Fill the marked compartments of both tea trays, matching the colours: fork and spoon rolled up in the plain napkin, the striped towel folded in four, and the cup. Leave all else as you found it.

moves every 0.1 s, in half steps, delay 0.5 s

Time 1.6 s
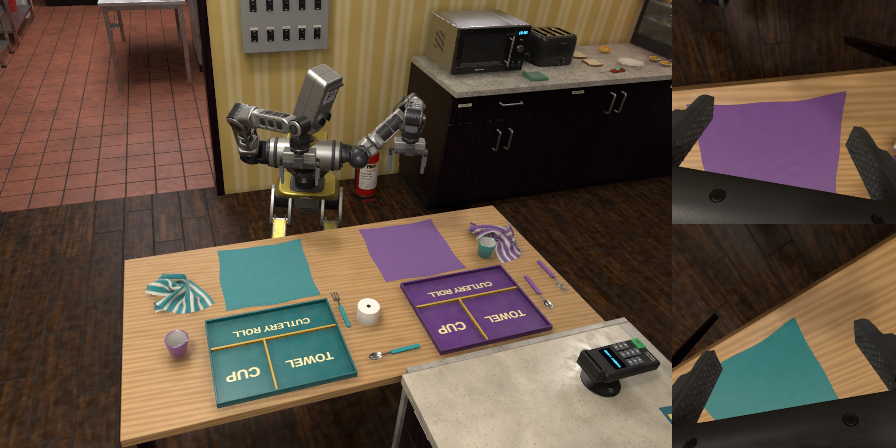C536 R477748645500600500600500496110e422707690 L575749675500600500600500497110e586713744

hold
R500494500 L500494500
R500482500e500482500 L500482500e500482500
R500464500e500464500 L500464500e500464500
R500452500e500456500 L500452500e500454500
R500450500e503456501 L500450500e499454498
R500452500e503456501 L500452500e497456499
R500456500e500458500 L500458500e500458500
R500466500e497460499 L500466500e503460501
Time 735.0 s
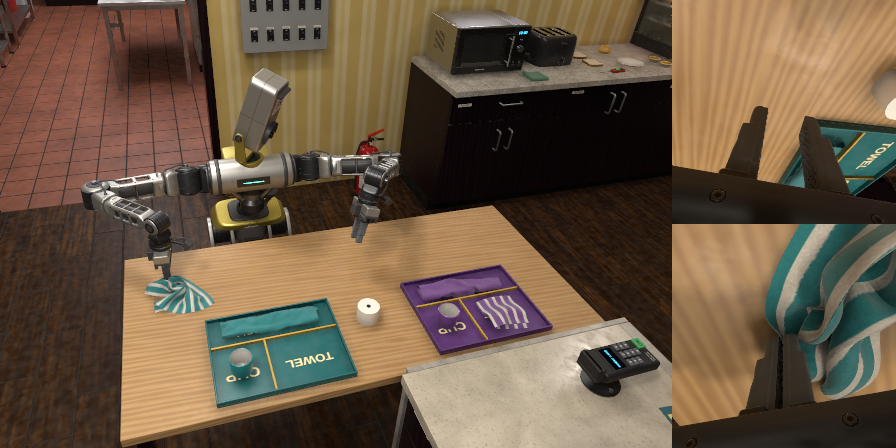C536 R373797571500600499519499402002e313745611 L526765588477593471535480408028e559738669

hold
hold
hold
hold
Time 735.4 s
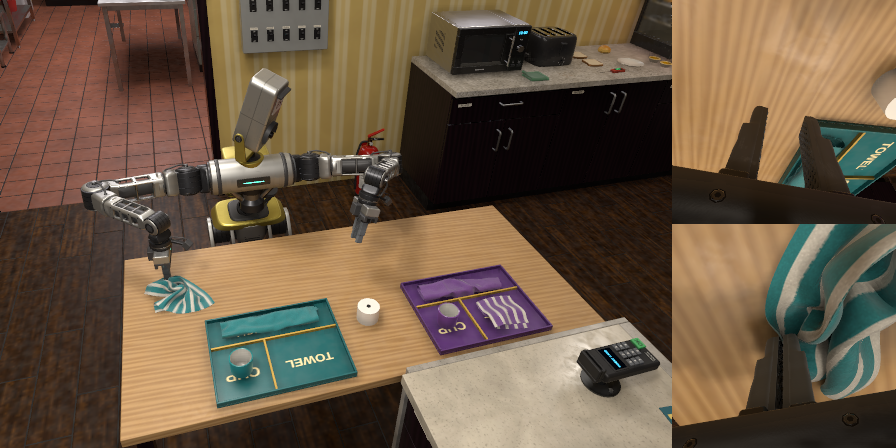C536 R373797571500600499519499402002e313745611 L526765588477593471535480408028e559738669

hold
hold
hold
hold
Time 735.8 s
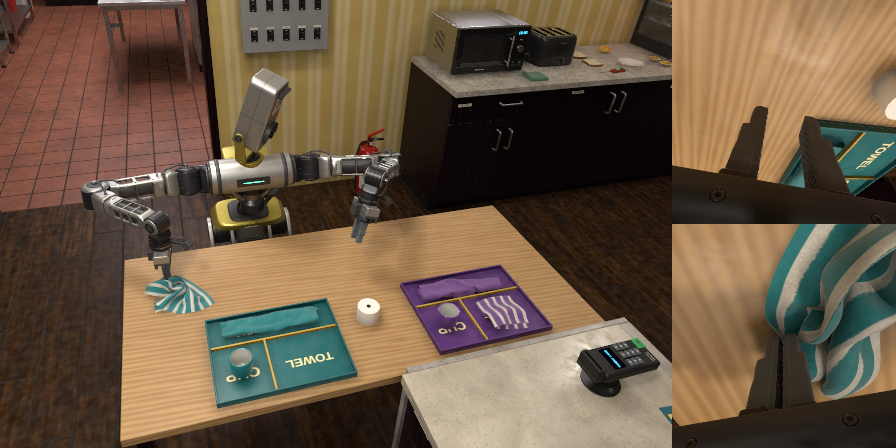C536 R373797571500600499519499402002e313745611 L526765588477593471535480408028e559738669

hold
hold
hold
hold
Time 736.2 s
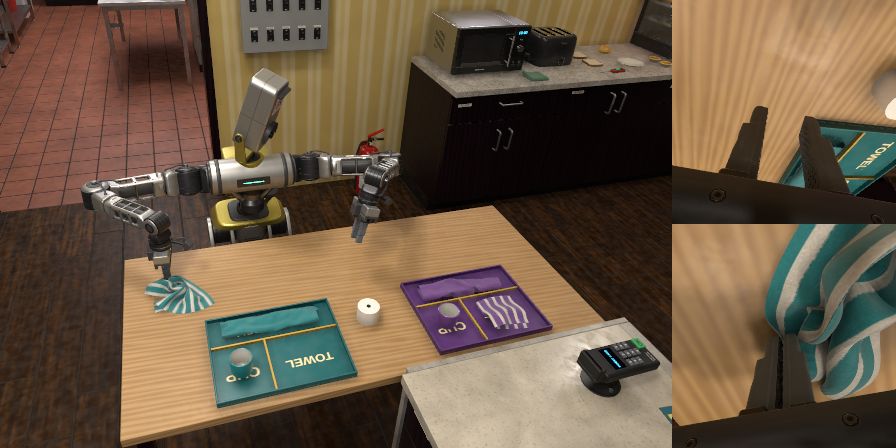C536 R373797571500600499519499402002e313745611 L526765588477593471535480408028e559738669

hold
hold
hold
hold
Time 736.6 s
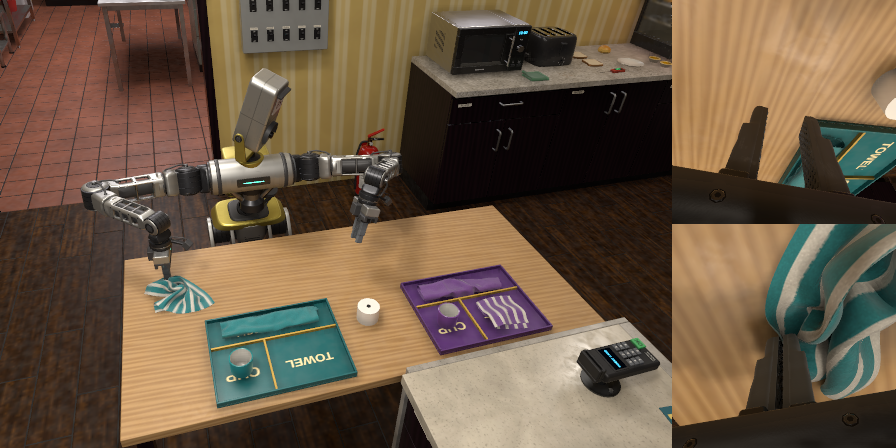C536 R373797571500600499519499402002e313745611 L526765588477593471535480408028e559738669

hold
hold
hold
hold
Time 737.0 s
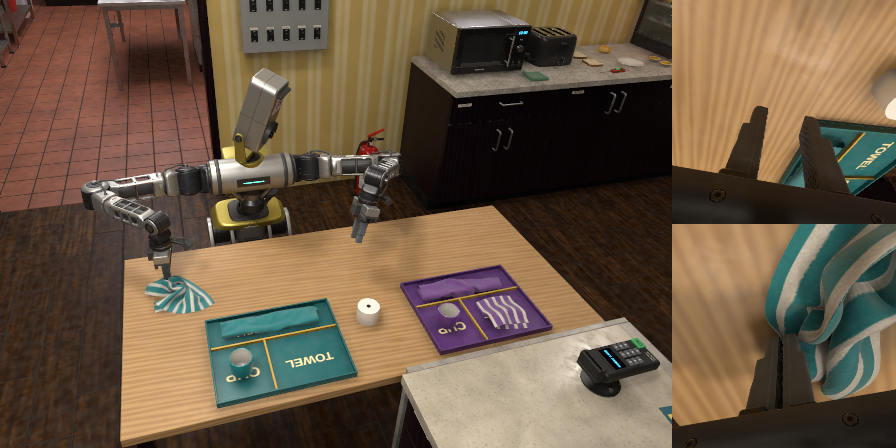C536 R373797571500600499519499402002e313745611 L526765588477593471535480408028e559738669

hold
hold
hold
hold
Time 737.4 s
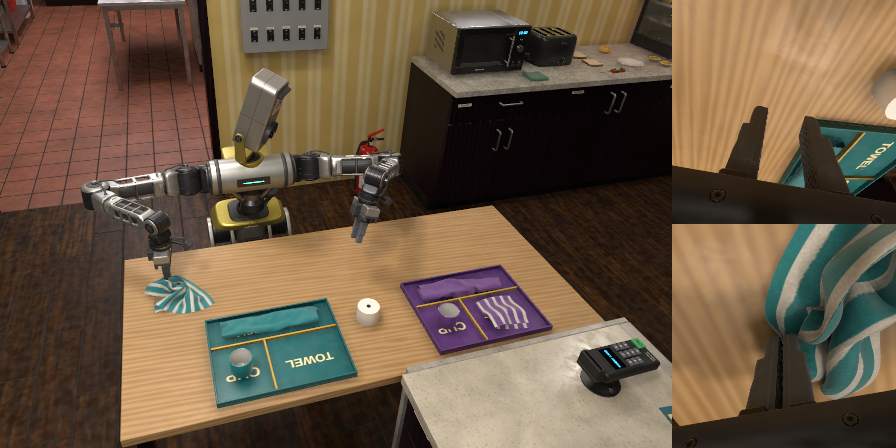C536 R373797571500600499519499402002e313745611 L526765588477593471535480408028e559738669

hold
hold
hold
hold
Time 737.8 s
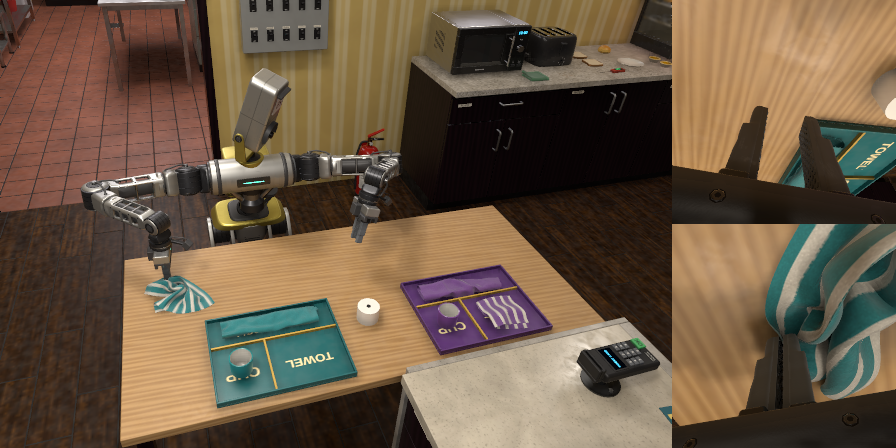C536 R373797571500600499519499402002e313745611 L526765588477593471535480408028e559738669

hold
hold
hold
hold
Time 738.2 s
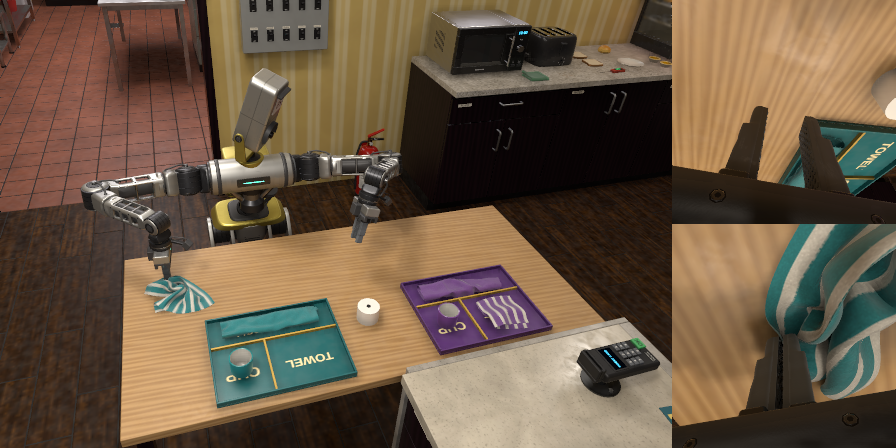C536 R373797571500600499519499402002e313745611 L526765588477593471535480408028e559738669

hold
hold
hold
hold
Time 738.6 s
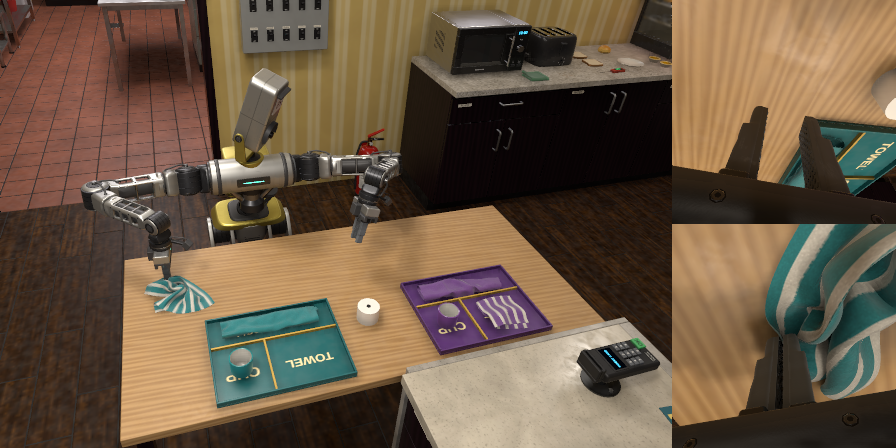C536 R373797571500600499519499402002e313745611 L526765588477593471535480408028e559738669

hold
hold
hold
R499504503 L497498499
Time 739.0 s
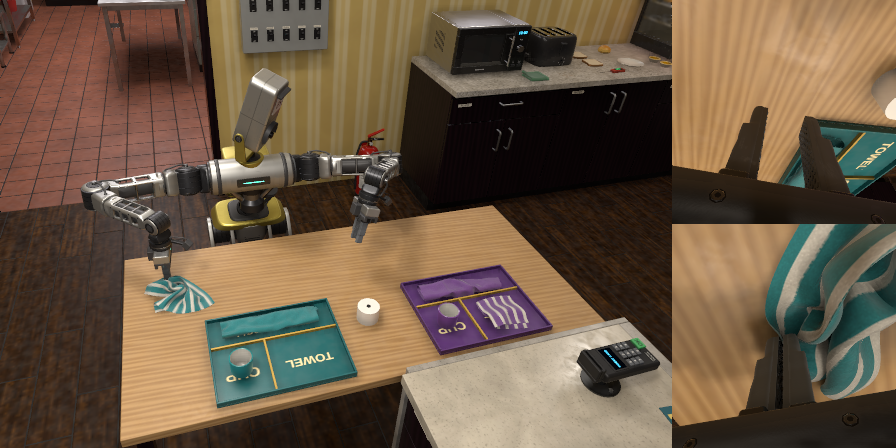C536 R373797571500600499519499402002e313745611 L526765588477593471535480408028e559738669

R499496503 L497496499499500503500
R501484502 L495494498501502506500
R504472500502498499500 L495494498503502510500
R506464499e504484495 L493494499501502511500
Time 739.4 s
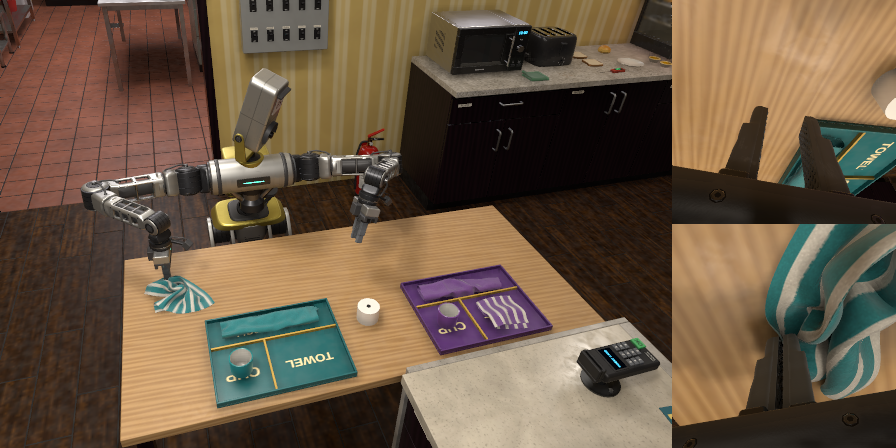C536 R373797571500600499519499402002e313745611 L526765588477593471535480408028e559738669

R506462499500498500500 L491494500500502512500
R509458500 L489492501501502513500
R513454499499498498500 L487492498501502513500
R523446496500498496500 L483494498500502516500
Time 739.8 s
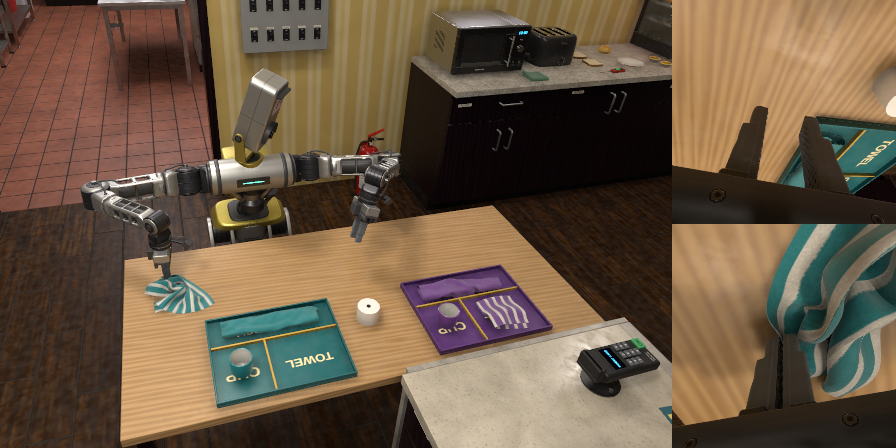C536 R373793572500600501519501402002e313744611 L525764588473592472535482408028e559738668

R531440494500498496500 L477494499497502520500
R537436496500496496500 L474494499497502523500
R538434495499496494500 L472494500497502523500
R538432495499498494500 L472492500497502523500
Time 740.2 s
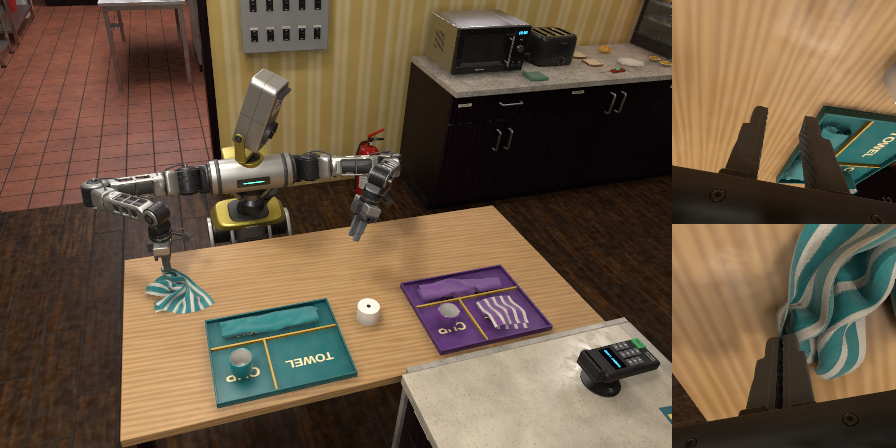C536 R375784571501600500520500402002e314741609 L523762588464589473535486407028e559739668

R540432494499498494500e525460479 L474492499497504523500
R540434494499496494500e527456483 L474492499497504523500
R540434494498496492500e529462482 L471494498497502523500
R541434495498498492500e530466481 L469494499497502523500
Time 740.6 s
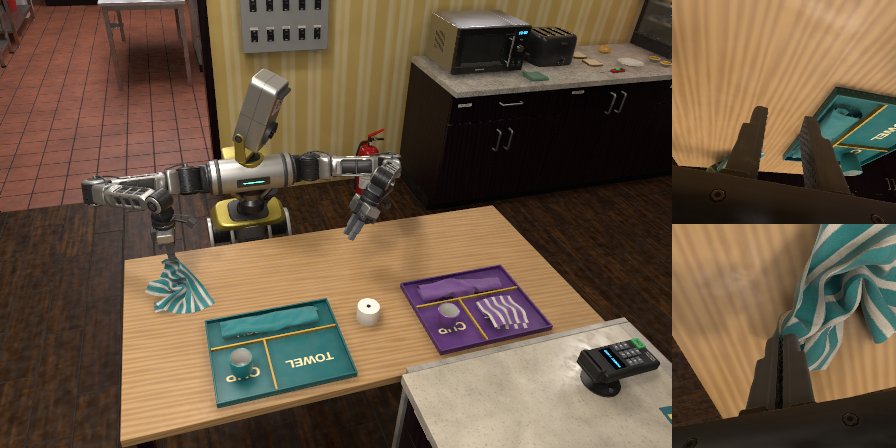C536 R382772570504600500522499403002e319734603 L518761587452583472535489407028e559741669

R542436497499498494500e533464481 L469494497496502521500
R545438498499498494500e537462484 L466496496497502520500
R547438499499498494500 L463498495497502520500
R550438499499498494500 L463498495496502518500
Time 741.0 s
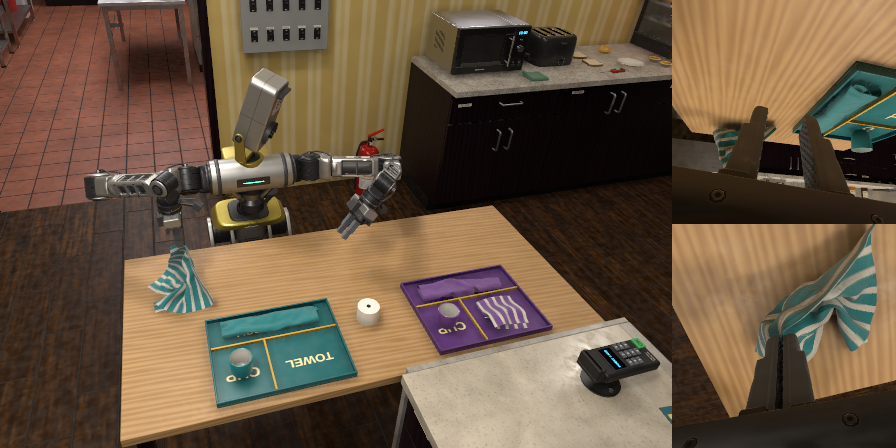C536 R390757569509600499524497403002e325726599 L512760587438573471535492407028e559742670

R550440499499498494500 L463498495495502519500
R550440499498500492500 L461498496495504519500e499502498
R548440500498500492500 L461498496496504518500
R548440500499498494500 L461496496496502518500
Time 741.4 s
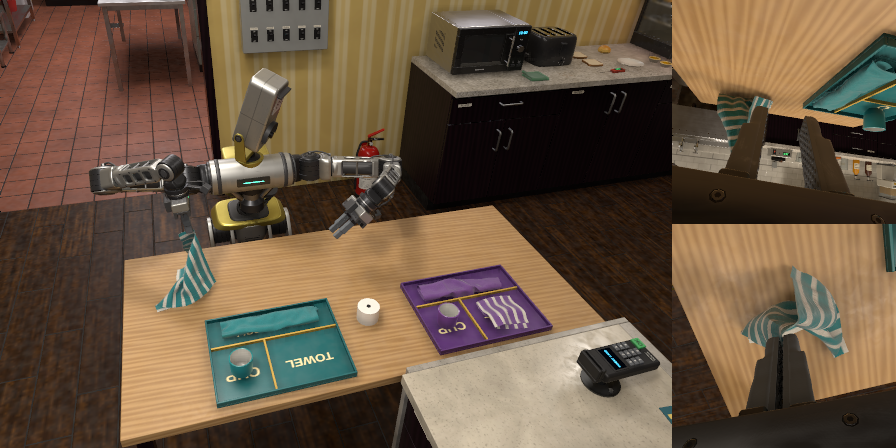C536 R400743568514599498525495403002e333718595 L505759586427561470534495406028e560744671

R547440499497498495500 L463498495497502520500
R546442500496498493500 L465500495496502518500
R543444499498500492500e542466506 L463500495495504516500
R537450497499500494500 L463500495497504515500
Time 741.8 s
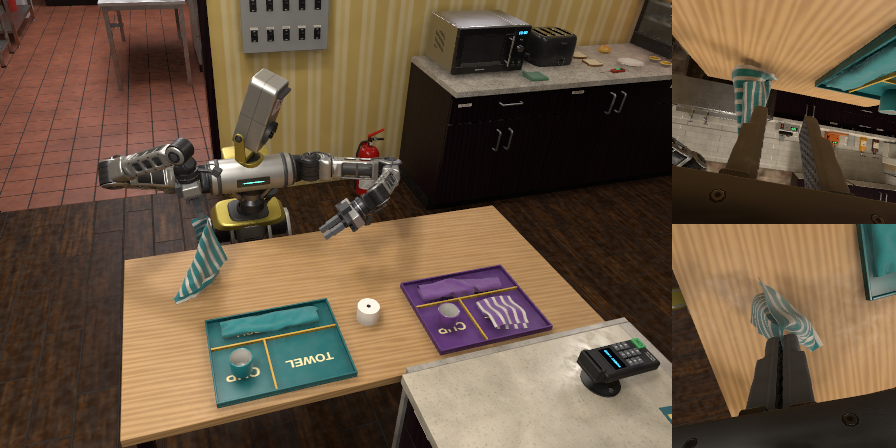C536 R411730568519598498526493404002e343710592 L496758585419550470533497406028e559745670

R530456497497500495500 L468502495497504515506
R521468497495502496500 L476502495497502511500
R513480499 L485500497498502505500
R506490499499500498500 L493500499
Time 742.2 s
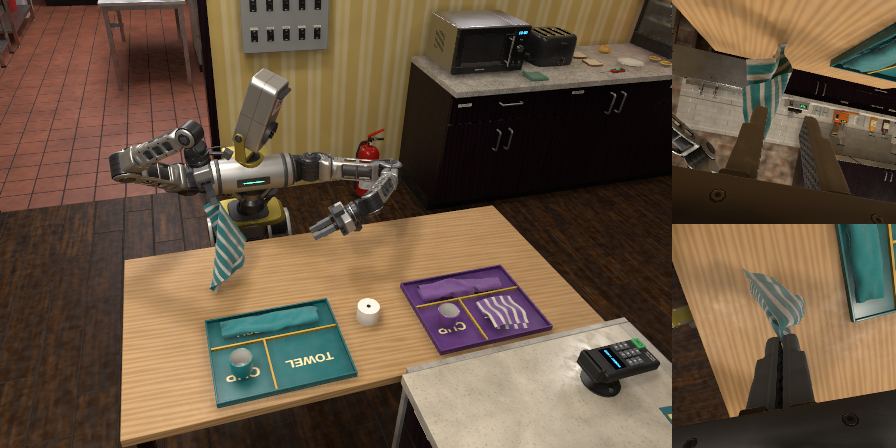C536 R421717569523597496527490404002e353702592 L488758584412537470532499405028e559748668

hold
L500500500
hold
hold
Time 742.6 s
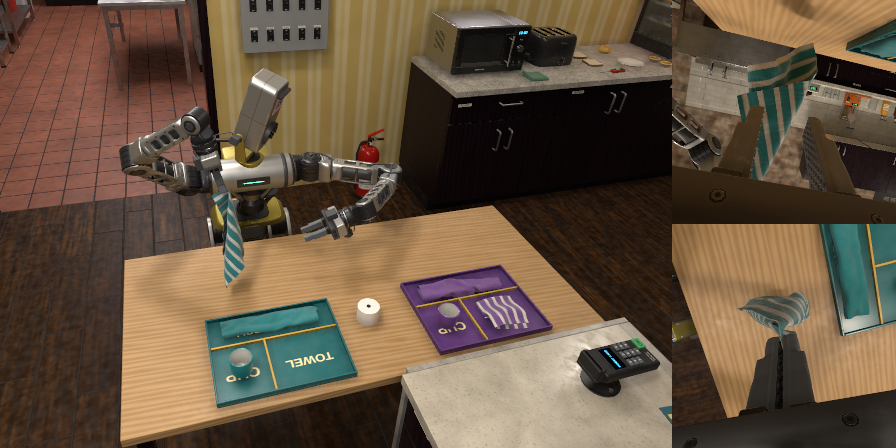C536 R427708568526596494525487404002e359698593 L482758583408528472529499404034e559750665

hold
hold
hold
hold
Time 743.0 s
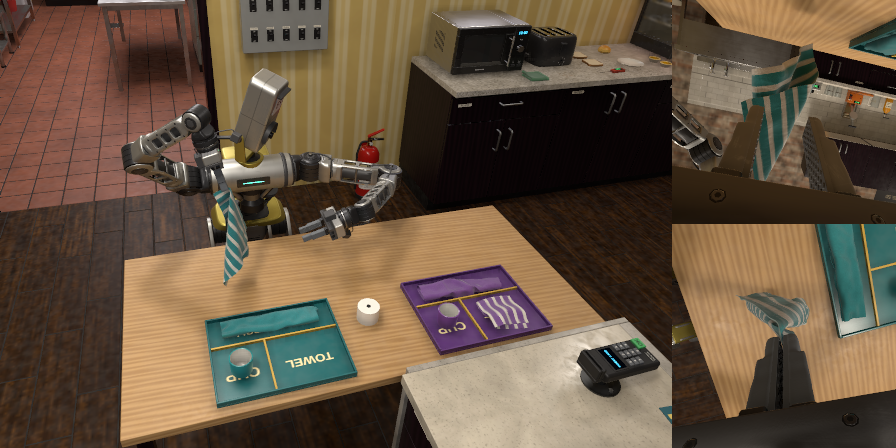C536 R427707568527596494526487404002e359698593 L481758583408528472529500404034e559750665

hold
hold
hold
hold
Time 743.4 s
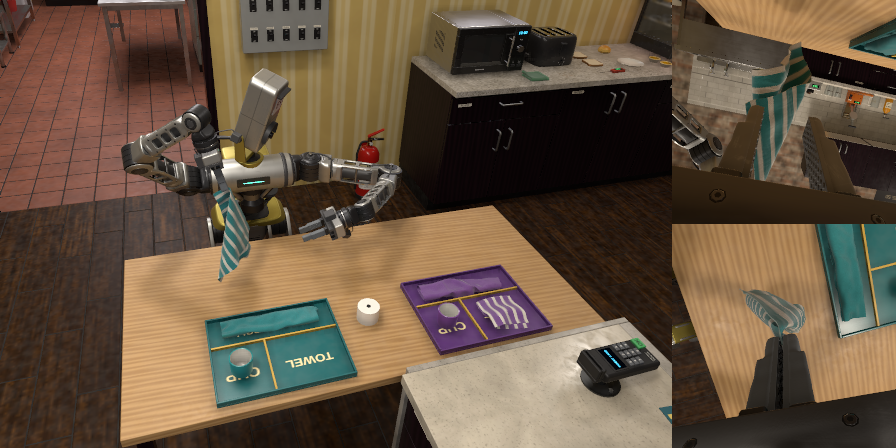C536 R427707568527596494526487404002e359698593 L481758583408528472529500404034e559750665

hold
hold
hold
hold
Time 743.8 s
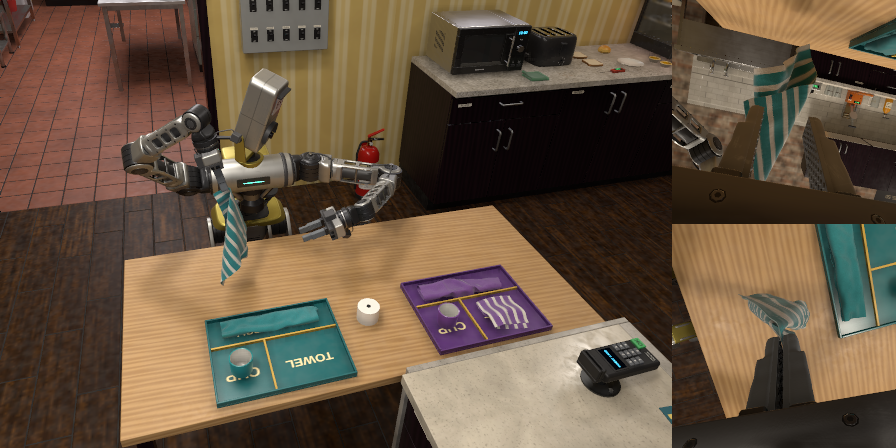C536 R427707568527596494526487404002e359698593 L481758583408528472529500404034e559750665

hold
hold
hold
hold
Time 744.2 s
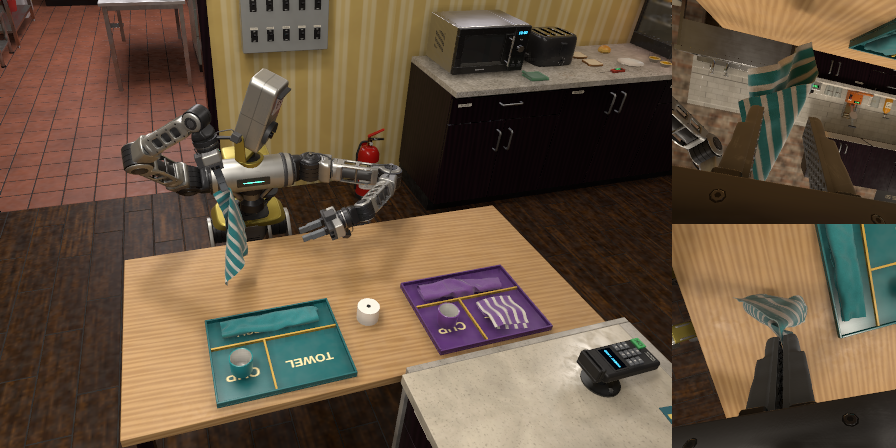C536 R427707568527596494526487404002e359698593 L481758583408528472529500404034e559750665

hold
hold
hold
hold
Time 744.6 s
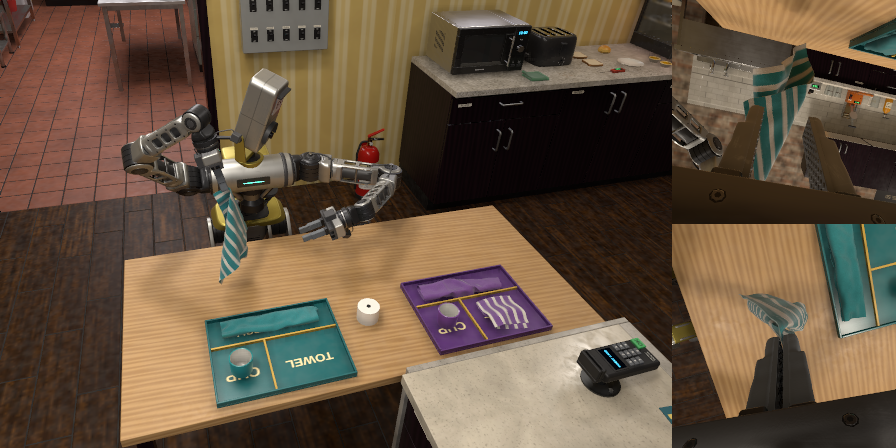C536 R427707568527596494526487404002e359698593 L481758583408528472529500404034e559750665

hold
hold
hold
hold
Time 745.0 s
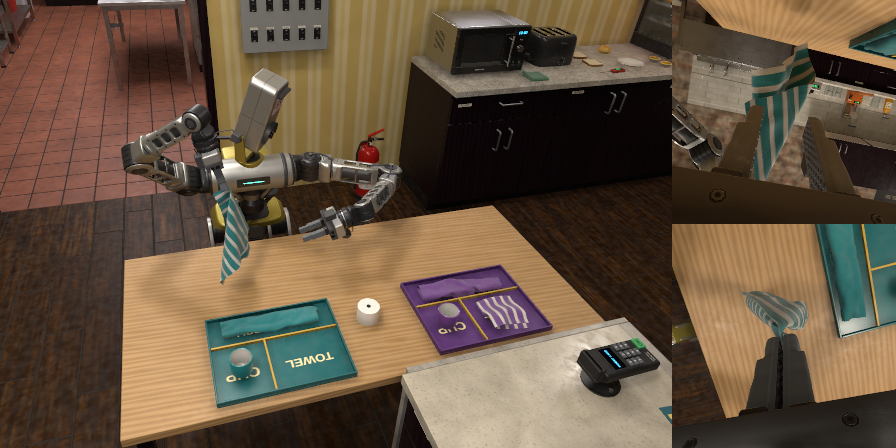C536 R427707568527596494526487404002e359698593 L481758583408528472529500404034e559750665

hold
hold
hold
hold
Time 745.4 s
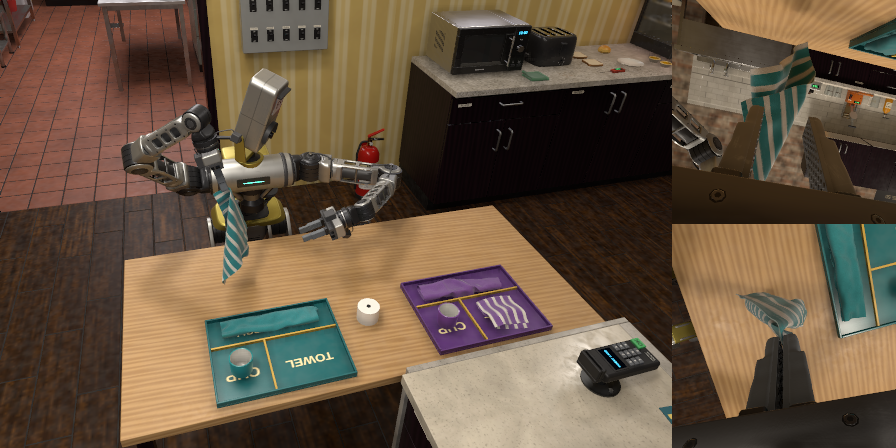C536 R427707568527596494526487404002e359698593 L481758583408528472529500404034e559750665

hold
hold
hold
hold
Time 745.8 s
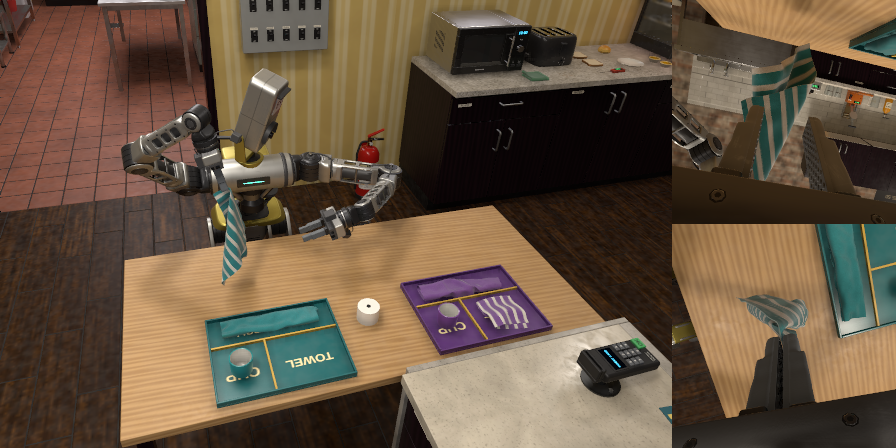C536 R427707568527596494526487404002e359698593 L481758583408528472529500404034e559750665

hold
hold
hold
hold
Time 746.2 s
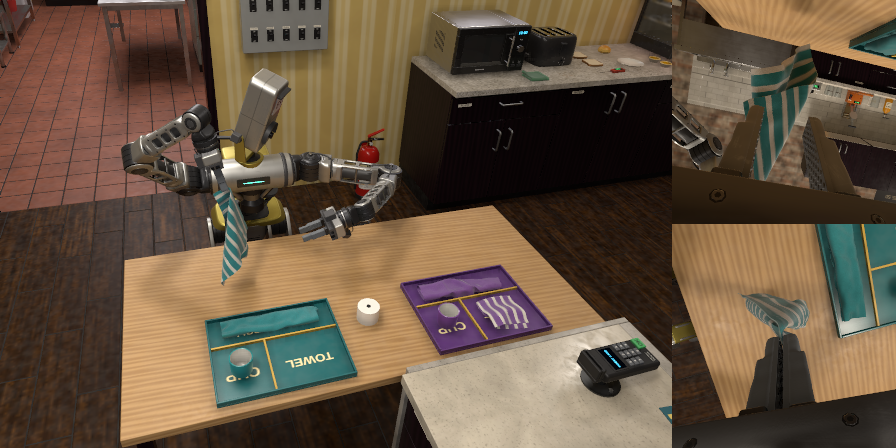C536 R427707568527596494526487404002e359698593 L481758583408528472529500404034e559750665

hold
hold
hold
hold
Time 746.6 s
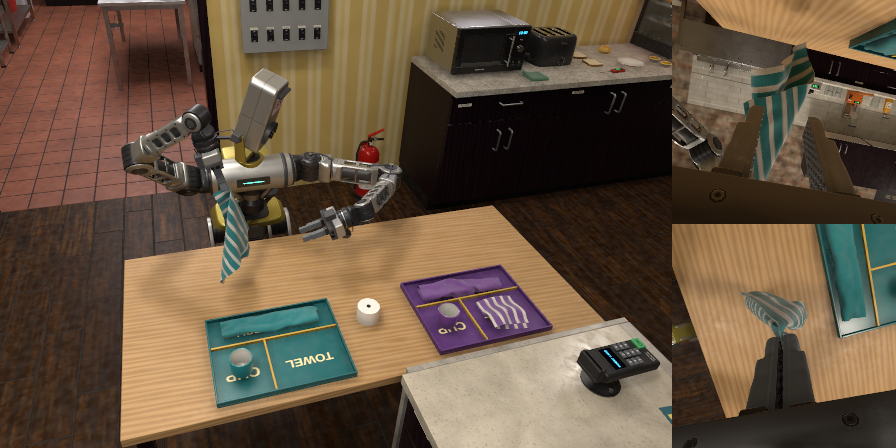C536 R427707568527596494526487404002e359698593 L481758583408528472529500404034e559750665

hold
hold
hold
hold
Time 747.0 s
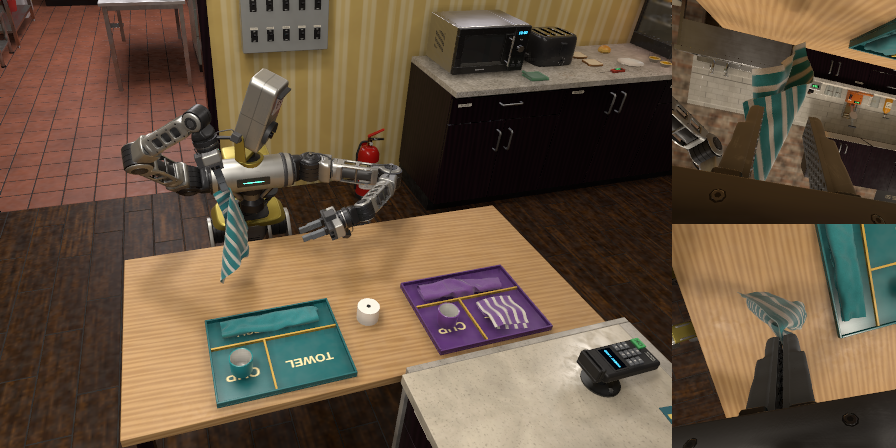C536 R427707568527596494526487404002e359698593 L481758583408528472529500404034e559750665

hold
hold
hold
hold
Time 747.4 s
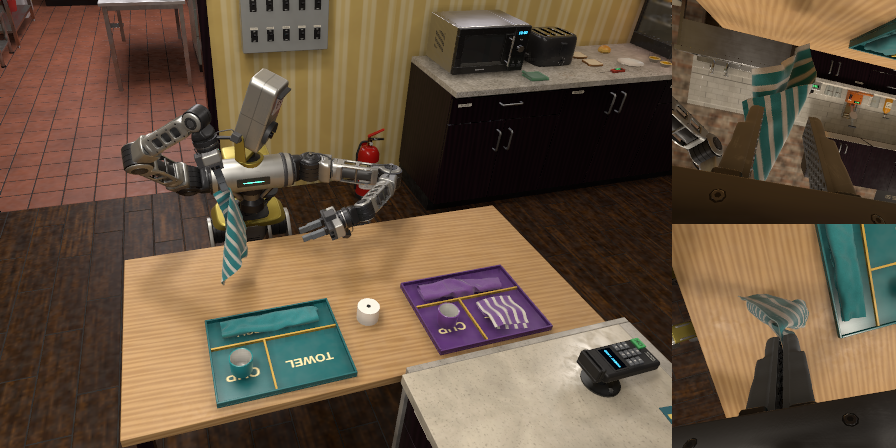C536 R427707568527596494526487404002e359698593 L481758583408528472529500404034e559750665

hold
hold
hold
hold
hold
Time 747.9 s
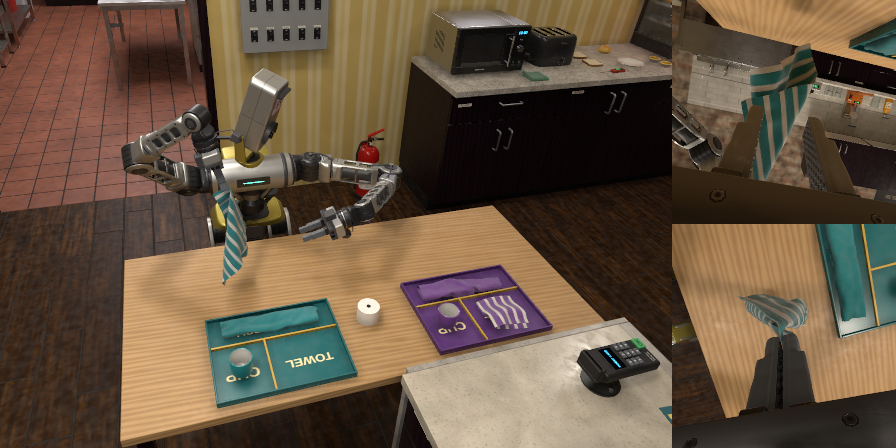C536 R427707568527596494526487404002e359698593 L481758583408528472529500404034e559750665

hold
hold
R500500500500502500500 L497498499
R500500500500506500500 L492498498500498500500e499508498
